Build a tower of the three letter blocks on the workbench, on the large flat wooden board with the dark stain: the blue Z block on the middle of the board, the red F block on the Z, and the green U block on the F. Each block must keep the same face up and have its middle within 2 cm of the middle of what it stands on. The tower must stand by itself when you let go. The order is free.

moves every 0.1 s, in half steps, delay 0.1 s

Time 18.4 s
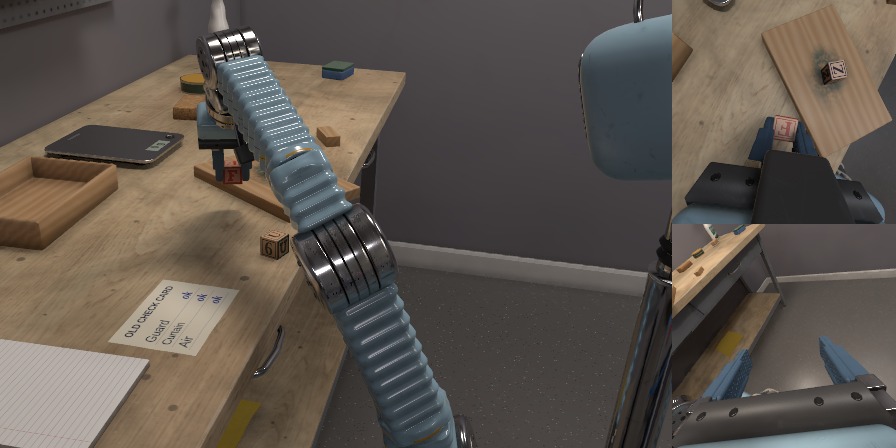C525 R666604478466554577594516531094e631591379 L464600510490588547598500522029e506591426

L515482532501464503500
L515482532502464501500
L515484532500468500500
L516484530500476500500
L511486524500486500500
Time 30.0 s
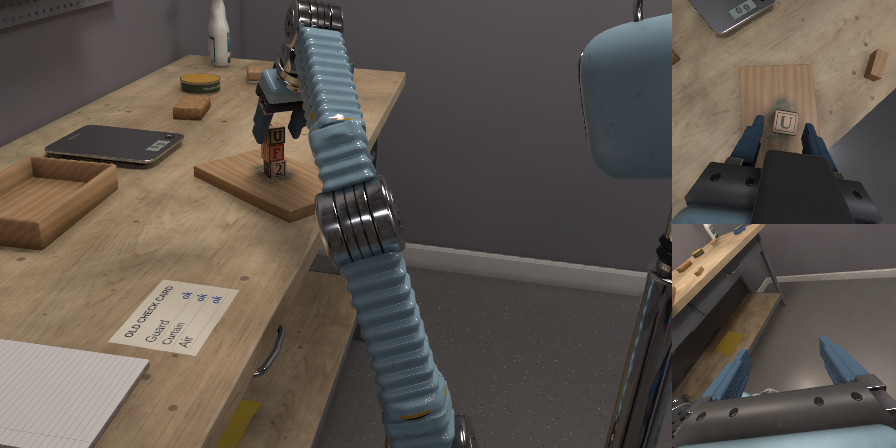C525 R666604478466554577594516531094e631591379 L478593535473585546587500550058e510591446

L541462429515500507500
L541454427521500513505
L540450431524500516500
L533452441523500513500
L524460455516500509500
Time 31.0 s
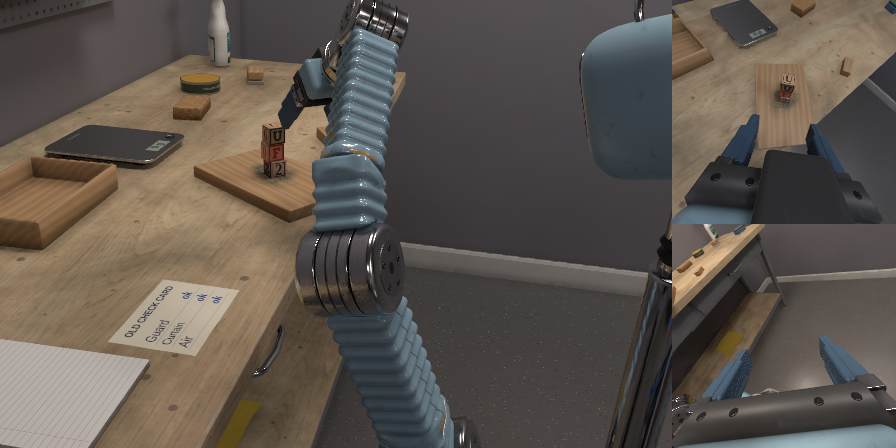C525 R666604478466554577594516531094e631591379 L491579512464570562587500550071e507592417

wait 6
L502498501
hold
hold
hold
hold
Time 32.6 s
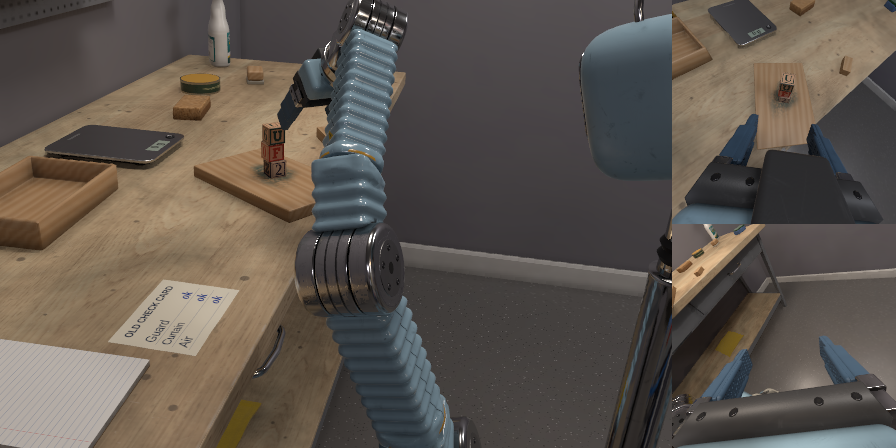C525 R666604478466554577594516531094e631591379 L491579513464570562587500550071e507592418

hold
hold
hold
hold
hold
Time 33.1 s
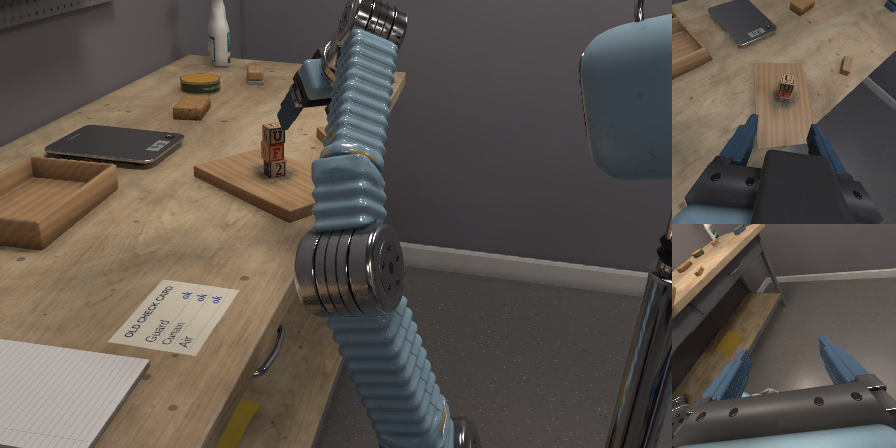C525 R666604478466554577594516531094e631591379 L491579513464570562587500550071e507592418

done
